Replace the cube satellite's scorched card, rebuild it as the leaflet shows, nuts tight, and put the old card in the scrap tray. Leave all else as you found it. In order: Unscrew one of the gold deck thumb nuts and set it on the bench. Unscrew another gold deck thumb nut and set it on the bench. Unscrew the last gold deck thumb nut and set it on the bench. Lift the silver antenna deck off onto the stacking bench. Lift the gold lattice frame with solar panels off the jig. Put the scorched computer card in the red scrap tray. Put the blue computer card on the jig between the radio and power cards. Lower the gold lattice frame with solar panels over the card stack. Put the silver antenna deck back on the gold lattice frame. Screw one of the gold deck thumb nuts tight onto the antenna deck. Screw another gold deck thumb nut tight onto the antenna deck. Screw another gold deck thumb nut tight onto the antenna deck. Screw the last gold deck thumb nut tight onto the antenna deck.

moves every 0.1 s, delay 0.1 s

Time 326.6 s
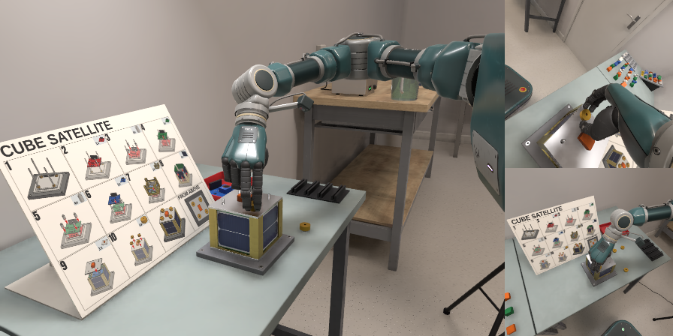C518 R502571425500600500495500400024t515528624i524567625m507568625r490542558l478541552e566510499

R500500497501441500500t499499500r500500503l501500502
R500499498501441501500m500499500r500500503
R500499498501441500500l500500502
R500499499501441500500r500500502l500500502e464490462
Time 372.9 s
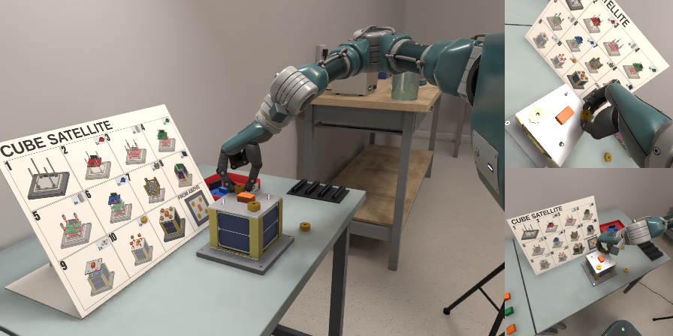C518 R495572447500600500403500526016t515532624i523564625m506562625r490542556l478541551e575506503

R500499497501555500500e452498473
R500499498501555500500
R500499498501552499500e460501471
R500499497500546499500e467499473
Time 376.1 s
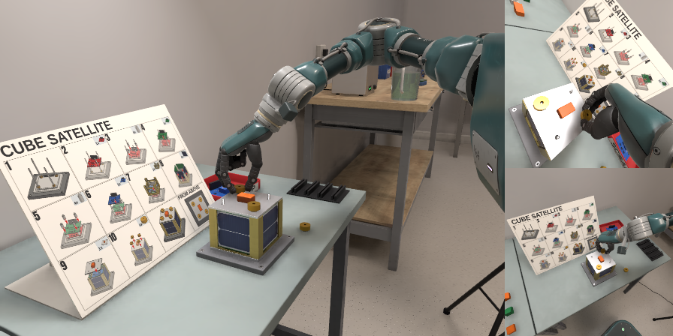C518 R495572447500600500400500503016t515532624i524562625m506563625r490540559l479539554e578501504

R501499498501554499500r500501498l500501498
R500499498501555499500
R501499498500555500500e454498470
R501499498500553500500i499493498r499501499l500501499
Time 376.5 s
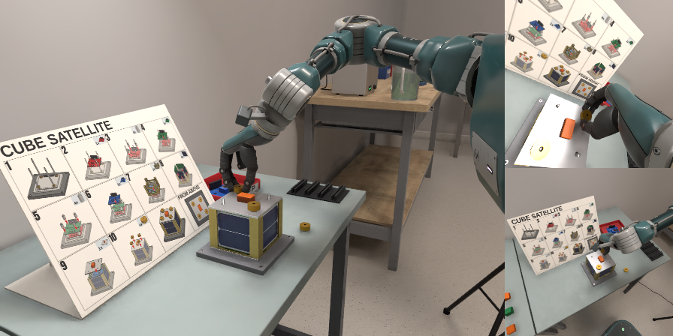C518 R495572447500600500428500570016t515531624i524562625m506563625r491540557l479540552e562500496

R501499497500547499500
R501499497501535499500t501509498i499495499m500495498
R501498498501506499500t500502500i499499500m500498500r501500500l500499500
R501498498500478500500t500499500i499501500m500501500r501499501e513494510
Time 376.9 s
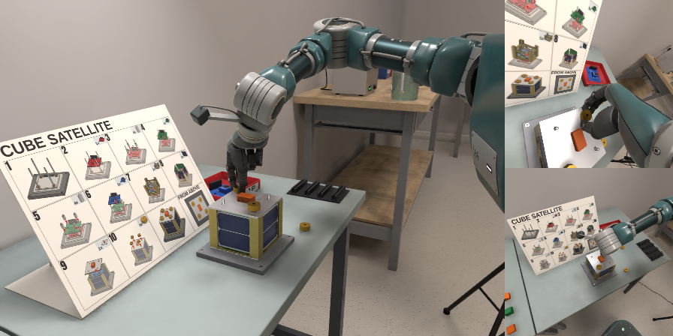C518 R494572447500600501477499597017t515531624i524562626m506563626r490541556l478541551e548501486

R502498499499459500500t501498500i500501500
R502498499500452500500t500498499i500502499m500501499
R501498500500449500500t500498500m500502500e542499528
R501498499500448500500m500502500
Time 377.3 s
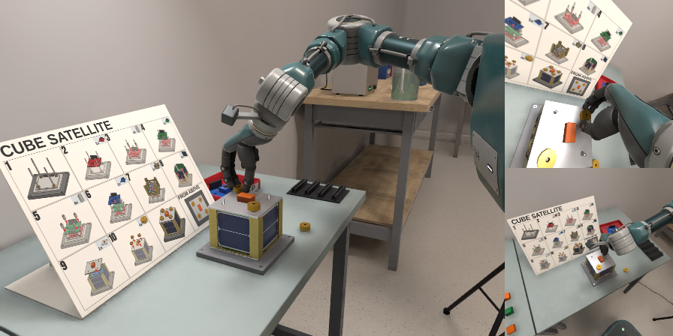C518 R495571447500600501429500571021t515529624i524565625m506565625r491540557l478540551e557500493

R501499499500448500500t500499500
R501500500500449500500t500501500e542506521
R501500500499453501500t500501500
R500499500499457501500e525497509
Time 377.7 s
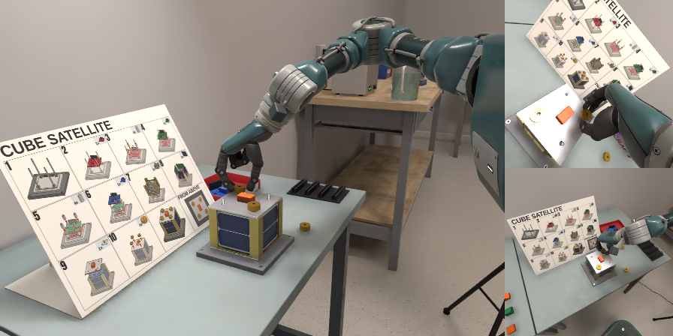C518 R495571447501600501400501507023t515528624i524566625m506567626r491540557l478540551e574501502

R501499500499461501500
R499499500500464501500i500500501
R499499500500466501500
R499500499500465500500i500501500r500500501l501500501
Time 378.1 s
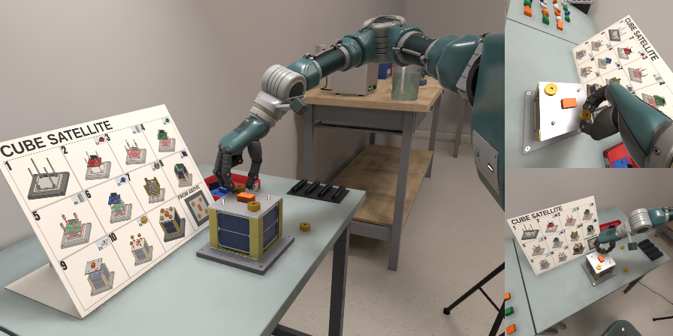C518 R495571447500600501411501455023t515528624i524566626m506567626r491540557l478540551e581500504

R500501499500464500500t500499500r500499502l500500503
R500502499499468500500t500504501i500494500m500494500r499500509l501499508
R501501499499478501500t500504500i500495500
R501500498500488501500t500505500i500499500m500495500
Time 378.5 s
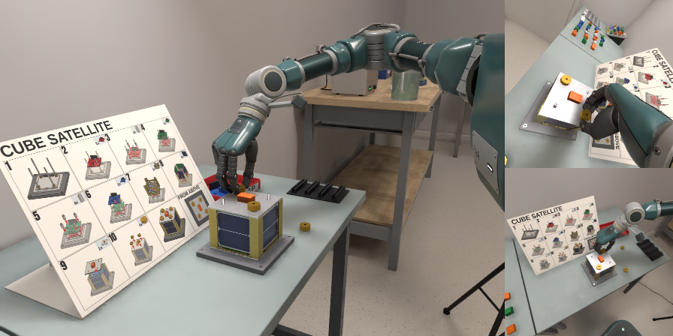C518 R495572447500600500439500421019t515530625i524564626m506564626r490539563l479539557e578504504

Rt500504499i499497499m500499499r500501501
Rt500509497i499494498m500497497r500500497l500500498
Rt500510497i499494498m500496498
Rt500510497i499493498m500495498r500500497l501500497
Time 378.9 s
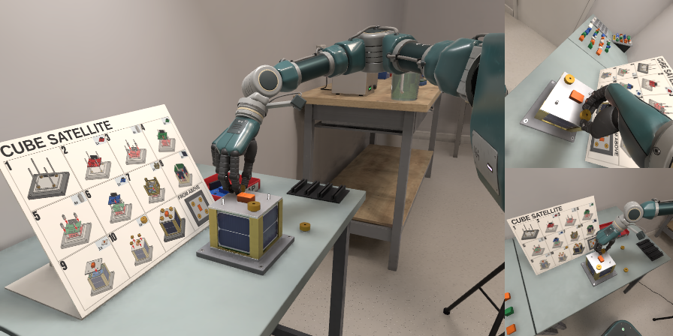C518 R495572447500600500445500417017t515531624i524564626m506563625r490540564l479539558e577506504

R501500499500502500500r500500497l501501497
R501500499500513500500r500500497
R501500499500526500500r500500497l500500498
R502499499500533500500r500500497l500500498
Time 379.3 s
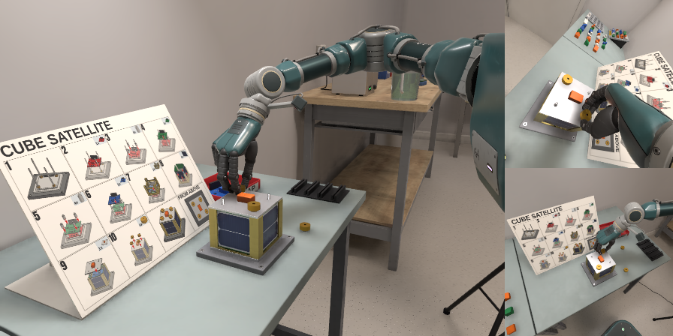C518 R495572447500600500435500424016t514531624i524563625m507562625r490540561l479540555e578505504

R502500499500535500500
R502500498500535499500t503511497i498493498m499494498r500501498l500501498
R502500498500536499500t503512497i498492498m499493498r500501498l500501498
R501500498500537500500t504514496m500492497
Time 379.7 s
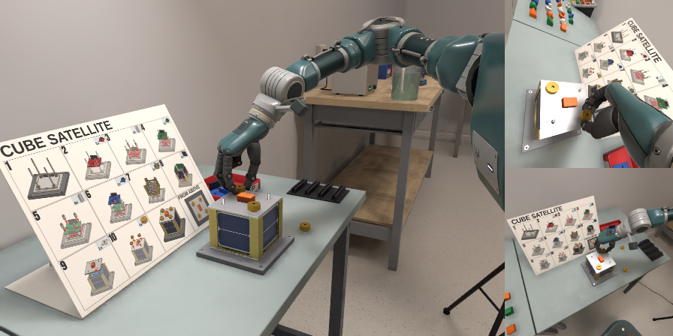C518 R495572447501600501407501462016t514532624i524563625m506563625r490540558l479541553e581501505

R501500498500540500500r500501499l500501499
R501500498500546500500t503513496i498491497
R501500498500551499500r499501499e464497484
R501500497501554499500
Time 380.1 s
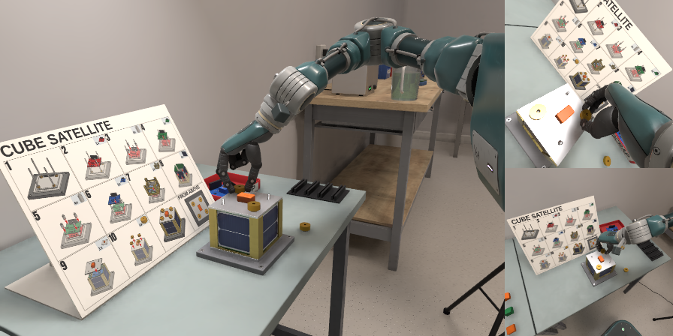C518 R495572447500600500402500520016t515532624i524563626m507563625r490541557l478542551e575501503

R500499497501555499500e451494471
R500499497501555500500r500502499
R501499497501553500500e459501471
R501499497501547499500
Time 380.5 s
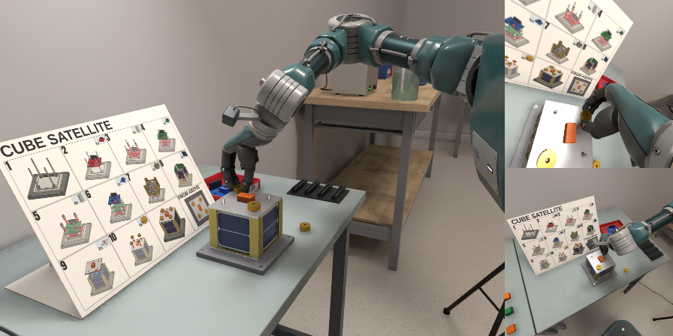C518 R495572447499600500442500582016t515531624i524563625m506562625r490543556l478542551e557499493

R501499497500535499500t502510497i499494498m500495498
R501498498500507499500t501503500i500498500m500499500r500499500
R501498498500479499500t500499500i500501500m500501500e513496511
R502498499500459499500t500499500i500501500
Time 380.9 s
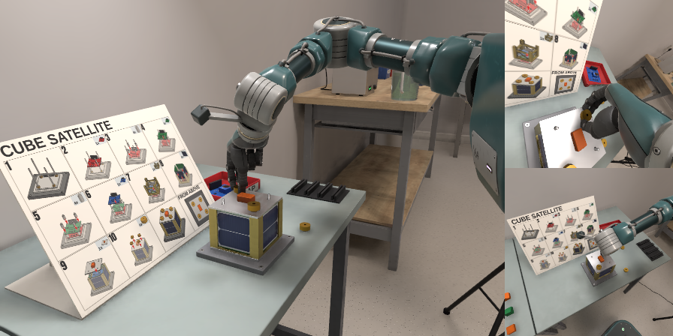C518 R495572447500600500470499595018t515531624i524564626m506563626r490543556l478542551e548501486

R501498499500451499500t500498500i500502500m500502500e537495528
R501498499500449500500t500497500i500502500
R501498499500449500500m500501500e545503528
R502499500500449500500
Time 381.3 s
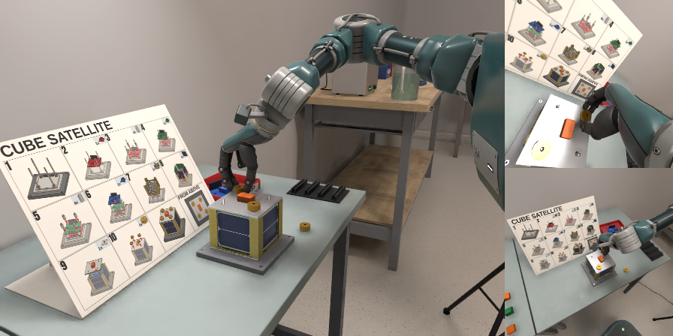C518 R495571446500600500417500556023t515528624i524566626m506566626r490542556l478542551e561499495

R501499500500450500500e541505520
R501500500499454501500
R500500499499458501500m500500499e524496508
R501500499499461500500r500499504l501498502
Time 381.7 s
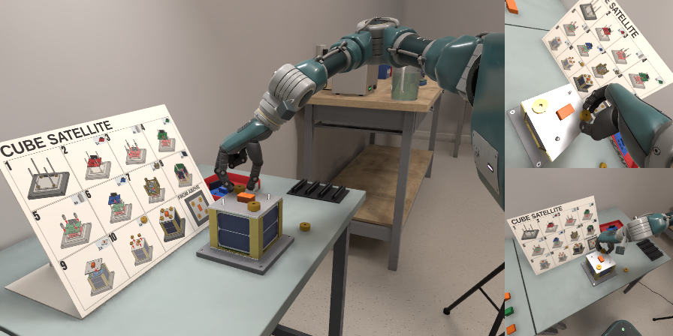C518 R495571447500600501400500492024t514527624i524567626m506566626r490542556l478542551e577501503

R500499500500464500500l501498503
R500499500500466500500
R500500500500465501500r500500502e500519503
R500501499500464501500r500500502l500500502
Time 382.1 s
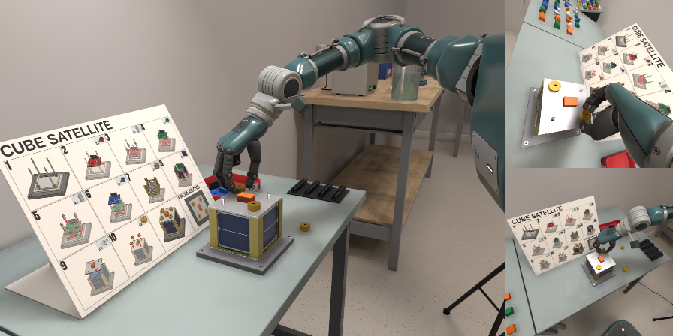C518 R495571447501600501416501445024t514527624i524567626m506566625r490541560l479540554e580500504

R501502500499468500500t501505500i499494500m500496501r500499506l500499506
R500501498500478500500
R500501498500495500500t500505500i500497500m500495500
R501501499500516500500t500503499i500497499m500499499
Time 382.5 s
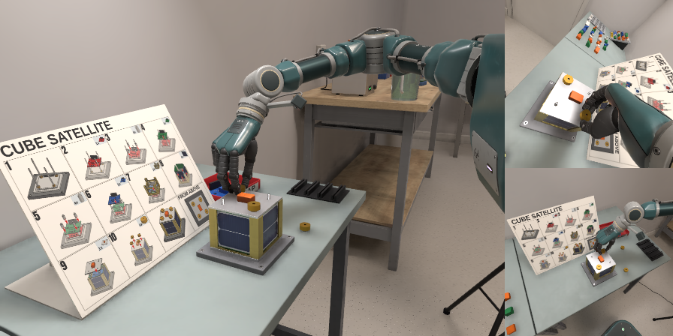C518 R495572447500600500442500418019t515529625i524563626m506563626r490540565l479539560e578507505

R502500499500530500500t501510497i499495498m500498498r500500498l500501498
R502500498500535500500t502513496i499493498m500496498r500500497l501500497
R502500498500535500500t503510497r500500497l501501497e505498501
R502500498500536500500t503511497m499494498r500500497l501501497e503507502
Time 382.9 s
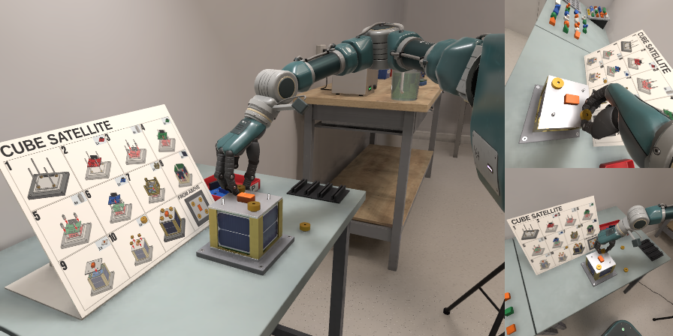C518 R495572447501600500415501447017t513531624i524563626m507563625r490540563l479539558e581504505

R501499498500538500500t504512496i498492497r500500497
R501499498501540500500r500500497l500500498
R501499497501545500500r500500497l500500498
R501499497501550500500l500500498
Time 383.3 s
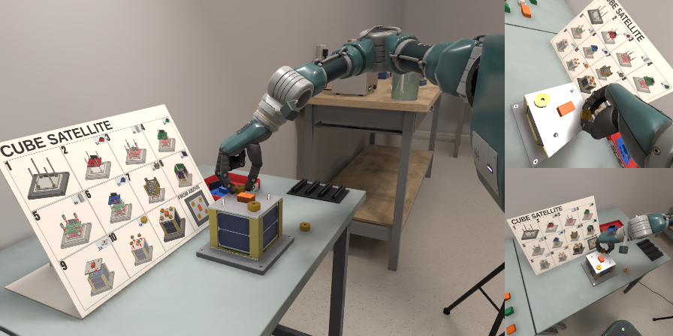C518 R495572447501600500400501498016t514532624i524564625m506563625r490540560l479540555e579506505

R500499497500553500500r500501497l500501498e458497481
R500499497501554500500
R500499497501555500500e451497470
R500499497501554500500t503512497r499501499l500501499
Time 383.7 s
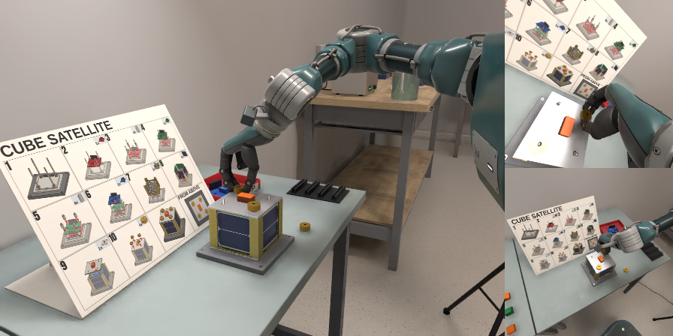C518 R495572447500600500424500565016t514531624i524563625m506562625r490541557l479541552e564505498

R500498497501549499500
R500498497501541499500t503510497i499493498m500496498e471496475
R501498498501516499500t501504499i500497499m500498499e489487489
R501497498501486500500t500499500i500501500m500501500r501499500l500499501
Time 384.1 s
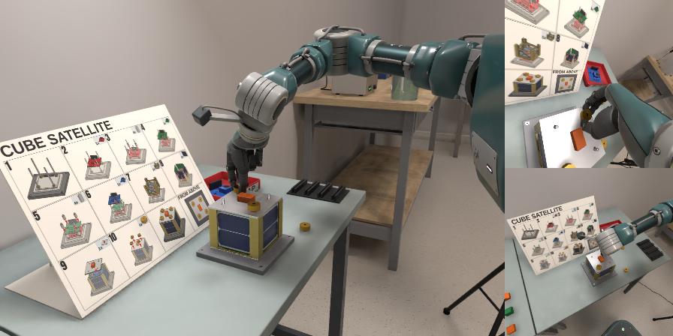C518 R495572446500600500477500597017t514531624i524563625m506563625r490542556l478542551e549506487

R501497499500463500500i500501500m500501500
R501497499500453500500t500498500i500501500m500502500e535495527
R501498500500450500500i500501500
R501498499500449500500e545499528
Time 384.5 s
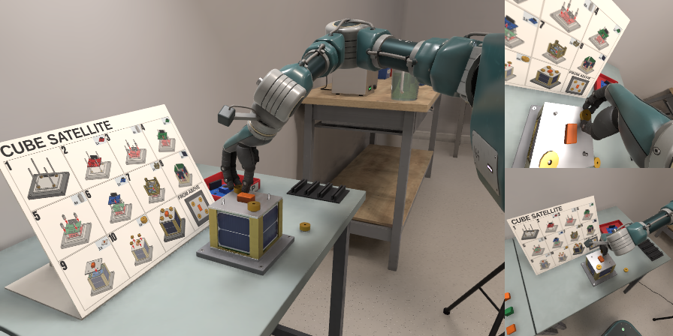C518 R495571447500600500432500574021t514529624i524565626m506565625r491541556l478541552e556502493

R501499500500448500500
R501499500500448500500
R501500500500452500500m500501500r500500502l501500501e536505516
R501499499499456501500t500499500l501499502e525496508
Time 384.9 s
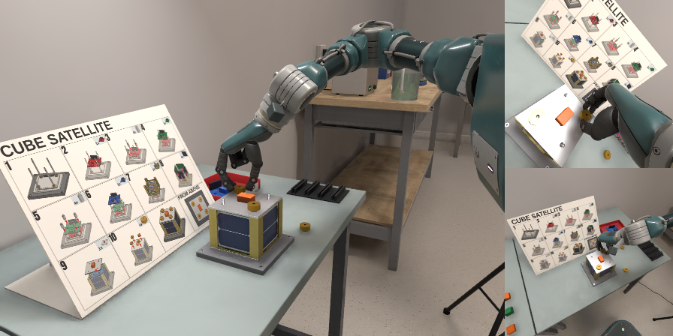C518 R495571447501600501401501511022t514529624i524566626m506566625r491541557l478541552e573503502

R500499499499459501500r500499502l500500502
R500499500499462501500r500500502l500500501
R500500500500465500500r500500502l501499502
R499500500500465500500t501499500m501500500r499500502l501499504
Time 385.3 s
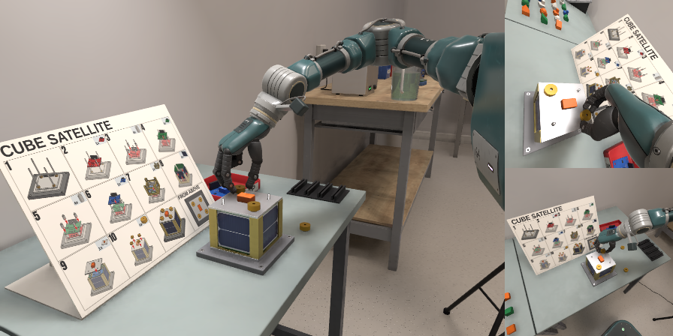C518 R495571447500600501410501457023t514528624i524566626m506566625r491540559l478540554e581502505

R499501499500464500500r499500502
R500502499500467500500t500503501i500494500m501495500r500500505l500500504
R501501498500477500500
R501501498500487500500t500504500m500495500r500500503
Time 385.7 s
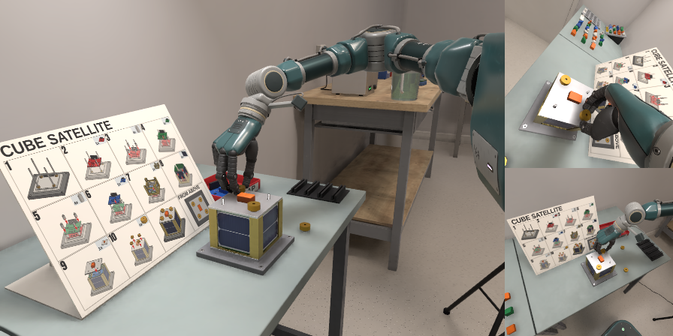C518 R495572447500600501439501421020t515528625i524564626m507564625r490540564l479539559e579505505

Rm499499500
Rt501509497i499495498m499498498r500500499l500500498
R502500499500500500500t502514495i498493497m500495497r500500497
Rt502515495i498492497l501500497
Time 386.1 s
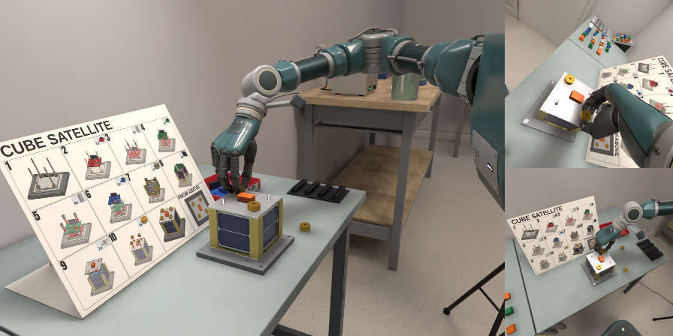C518 R495572447500600500445501417018t515530624i524562626m506562625r490540565l479539559e577507504

R501500499500501500500t502514496m500494498r500500497
R501500499500512500500r500500497l501501497e505493501
R501499499500525500500r500500497
R502499499500533500500r500500497l500500498
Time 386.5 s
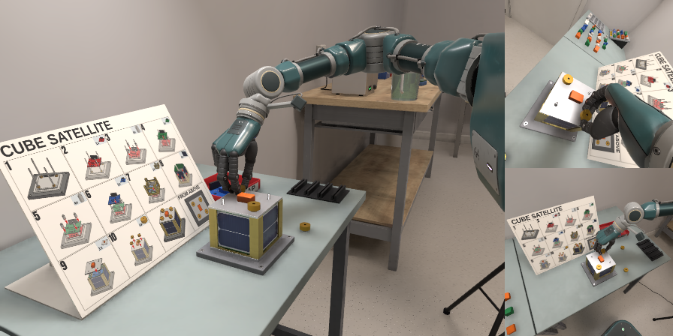C518 R495572447500600500436500423017t515531624i524563625m506562625r490540561l479540555e578506504

R502500498500535500500r500501497l500500498
R502500498500535500500e504501501
R502500498500536500500r500501498l500501498
R501500498500538500500
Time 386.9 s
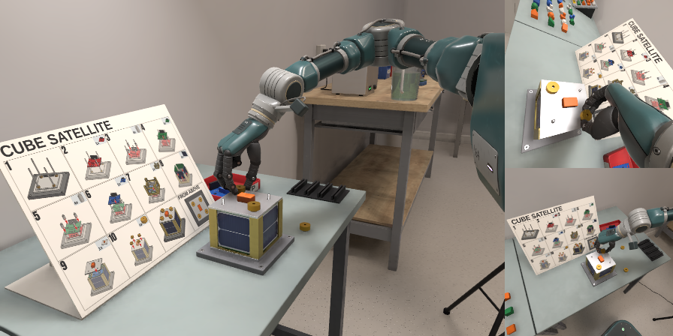C518 R495572447500600500408500461017t514531624i524563625m506563625r491541558l479540553e581502505

R501500498501541500500
R501500498501546500500t502512497r499501499l500501499
R501500498501551499500
R501499498500554499500
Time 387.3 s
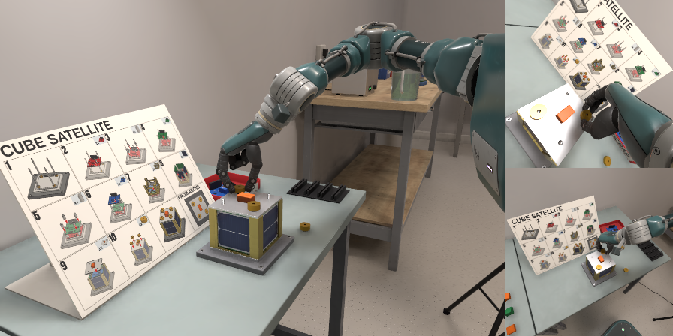C518 R495572447500600500402500520017t514531624i524563625m506563625r490542556l478542552e575504503

R500499498501555500500e452496473
R501499498501555500500
R501499497501553499500
R501499497501547499500e465502473
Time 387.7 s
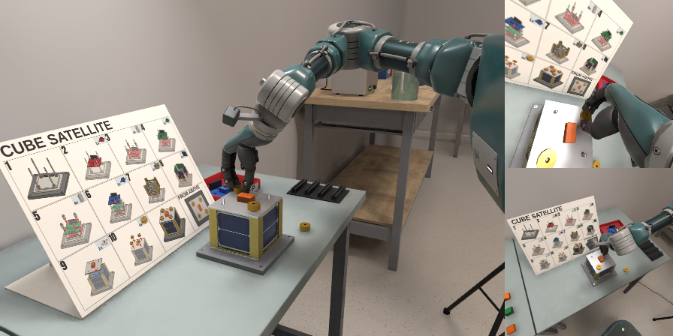C518 R495572447499600500442500582017t514531624i524563625m506563625r490542556l478542551e558503494

R501499497501535499500t502509497i499494498m500495498r500501500e475491477
R501498498501507499500t501503500i500498500m500499500r500501500
R501498498500479499500t500499500i500501500m500501500r500499500e513491510
R502498499500459499500t500499500i500501500m500501500r500499500
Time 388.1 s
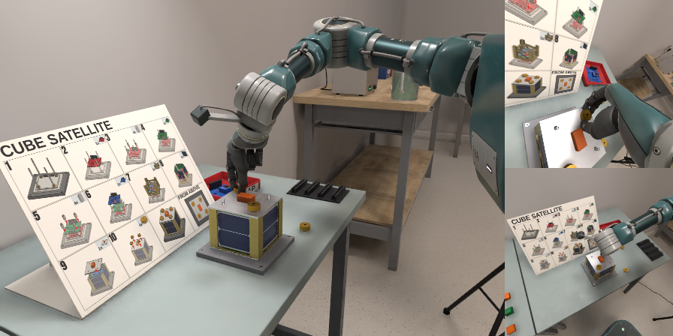C518 R495572446500600501470499595018t514530624i524564626m506563625r490543556l478542551e548501486

R501498499500451500500t500498500i500501500m500502500e536496527
R501498499500449500500t500497500i500501500m500502500
R501498499500448500500t500498500
R501499500500448500500e546505525
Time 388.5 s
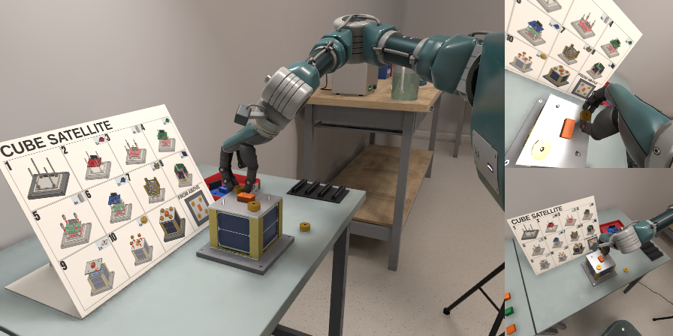C518 R495571446501600500418500557023t514528624i524566626m506566625r490542556l478542551e561500495

R501499500500449501500i500501500l500500501
R501499500499454501500r500499502l500499501
R500499500499458501500l500499501e525497509
R500500500500461500500l500500501
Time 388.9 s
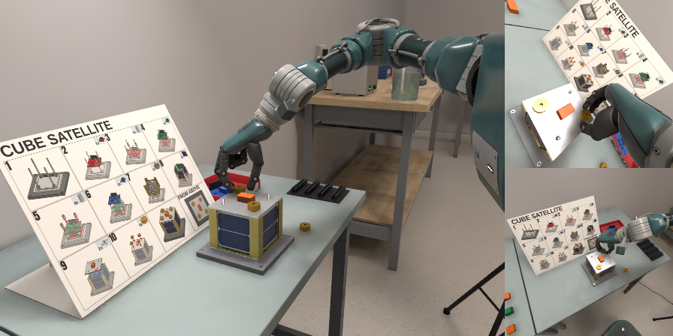C518 R495571447501600501400501492024t514527624i524567626m506567625r490541557l478541552e577501503

R500499499500464500500r500500502l501500502
R500499500499466500500r500500503l500500502
R499500500499466501500t501500500r500500504l501498504
R500501500500464501500r500500504
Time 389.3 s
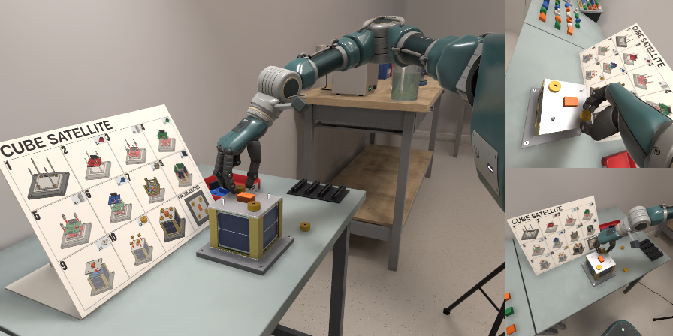C518 R495571447501600500416501445024t514527624i524567626m506567625r490541560l478541554e580500504

R500502499500468501500t501505500i500494499m500495500r500500505l501499504
R501501498500478500500
R501501498500495500500m500495500l500500502
R502500499500515500500t500503499i499498499m500499499
